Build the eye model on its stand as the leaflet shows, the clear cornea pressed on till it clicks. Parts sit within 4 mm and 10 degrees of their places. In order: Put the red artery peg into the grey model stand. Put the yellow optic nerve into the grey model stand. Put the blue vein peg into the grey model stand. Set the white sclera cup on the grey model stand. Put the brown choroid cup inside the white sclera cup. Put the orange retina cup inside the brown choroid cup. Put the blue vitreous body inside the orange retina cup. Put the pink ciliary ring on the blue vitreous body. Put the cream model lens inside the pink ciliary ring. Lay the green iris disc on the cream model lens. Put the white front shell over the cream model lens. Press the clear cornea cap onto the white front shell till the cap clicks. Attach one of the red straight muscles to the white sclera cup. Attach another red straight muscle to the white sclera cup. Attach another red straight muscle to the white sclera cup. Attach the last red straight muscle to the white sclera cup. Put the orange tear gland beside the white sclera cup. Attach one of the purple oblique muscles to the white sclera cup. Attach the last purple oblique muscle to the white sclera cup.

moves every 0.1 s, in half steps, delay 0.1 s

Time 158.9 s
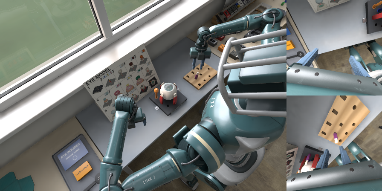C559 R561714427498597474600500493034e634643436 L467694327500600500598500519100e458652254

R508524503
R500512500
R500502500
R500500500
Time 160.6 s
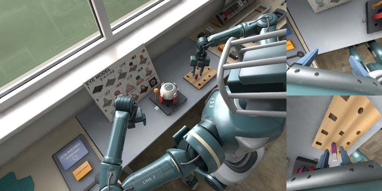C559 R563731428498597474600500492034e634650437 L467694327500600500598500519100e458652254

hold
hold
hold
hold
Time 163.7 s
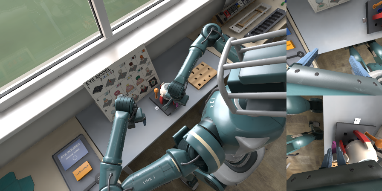C559 R523718370512597523411500545015e559643415 L467694327500600500598500519100e458652254

R457532532500450500500
R479530536500468502500
R493522527500484502500
R499512514
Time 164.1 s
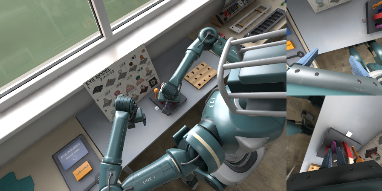C559 R513723375503597526401500510015e558646415 L467694327500600500598500519100e458652254

R501504506
hold
hold
R500500500
R498504498502500500500
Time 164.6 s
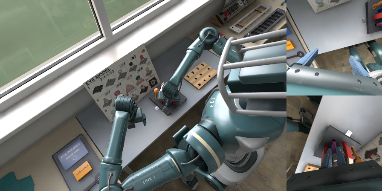C559 R512725377502597526400500507015e559647416 L467694327500600500598500519100e458652254

R498506496504500500500
R500508496
R500510500
R500510500
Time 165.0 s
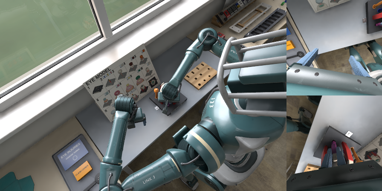C559 R512726376502596528400500508015e558647415 L467694327500600500598500519100e458652254

R500510500
R500510500
R500510500
R500508500
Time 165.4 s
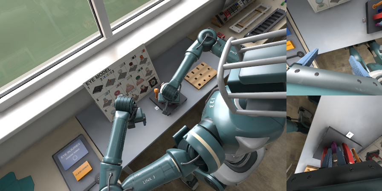C559 R512728377502596528400500508015e558649415 L467694327500600500598500519100e458652254

R500508500
R500510500
R500510500
hold
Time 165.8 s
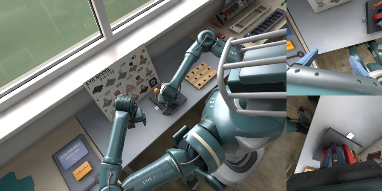C559 R512730377502596527400500507015e557650415 L467694327500600500598500519100e458652254

hold
R500502500500500500511
hold
hold
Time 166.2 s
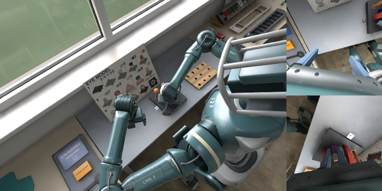C559 R512731377502596528400500507024e557650414 L467694327500600500598500519100e458652254

hold
R500496500
R500484500
R500468500
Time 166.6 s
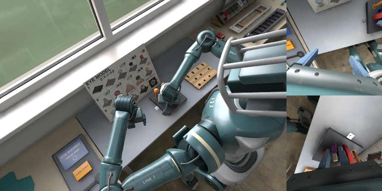C559 R512730377502596528400500508026e557650414 L467694327500600500598500519100e458652254

R500442500
R502420498498500500540
R515404490496500498540
R530402481492500499540
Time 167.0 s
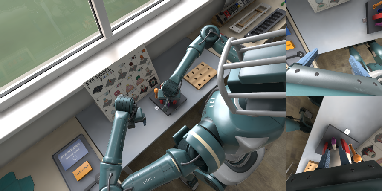C559 R513717376502596527400500508033e559644415 L467694327500600500598500519100e458652254

R548420475490500501540
R562442476488500501540e540466522
R574450497486500499540
R583448522484500500536
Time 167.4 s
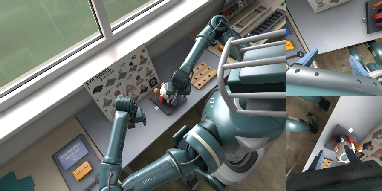C559 R523701371501598519400500507069e567635419 L467694327500600500598500519100e458652254

R585446550484500502500
R583446566484500502500
R573452571484500500500
R565456568486500499500
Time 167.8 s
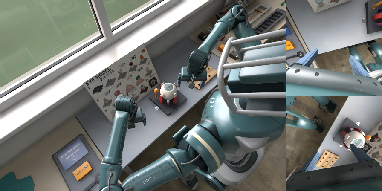C559 R541689382500600507400499507100e589633432 L467694327500600500598500519100e458652254

R554464561490500499500
R545470550494500499500e581506510
R530480535e555498503
R518488522
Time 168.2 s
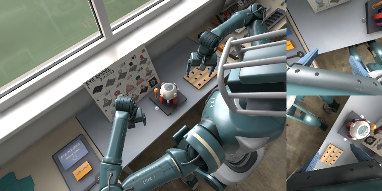C559 R552682393500600500400500507100e611636437 L467694327500600500598500519100e458652254

R509494511
hold
hold
hold
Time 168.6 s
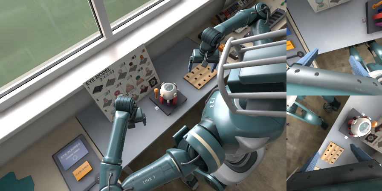C559 R553681395500600500400500507100e616635437 L467694327500600500598500519100e458652254

hold
hold
hold
hold
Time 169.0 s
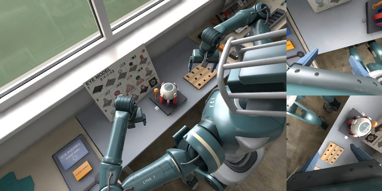C559 R553681395500600500400500507100e616635437 L467694327500600500598500519100e458652254

hold
hold
hold
hold
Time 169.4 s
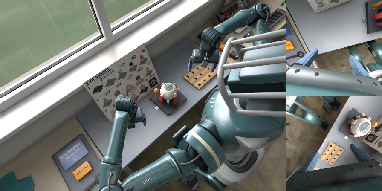C559 R553681395500600500400500507100e616635437 L467694327500600500598500519100e458652254

done
